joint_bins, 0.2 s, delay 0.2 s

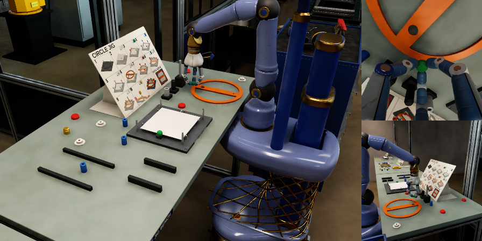R joints 15 -2 15 120 0 62 -106, 391 -4 53, 0 0 -100, -26 97 0, 17, tips 0 -16 146, 15 8 146, -14 8 146. Torso joints 377. Base. Camera -190 1340 747, 37 -76 -53, -90 -44 0

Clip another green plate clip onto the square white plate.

114 128 143 128 129 127 157 4 128 128 128 128 128 128 128 128 128 128 128 128 128
